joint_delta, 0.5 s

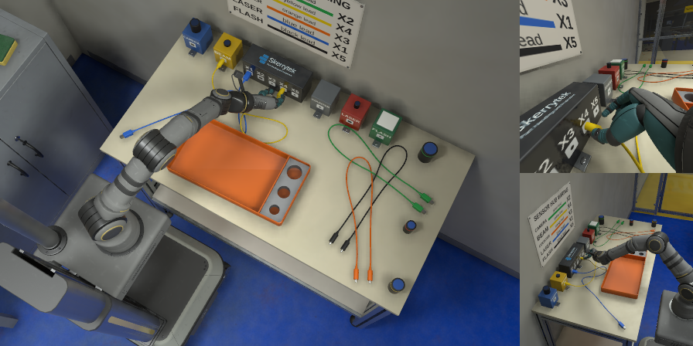R joints 26 46 20 86 72 -36 -1, 670 -195 70, 77 1 -64, 2 -100 0, 15, tips 13 20 104, 13 59 105, 5 37 62. Torso joints 533. Base. Camera -44 -604 1619, 28 20 -94, 50 -87 -3

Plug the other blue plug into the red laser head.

R516440504562507507505501t499500500i500500501m500500500 B500500500
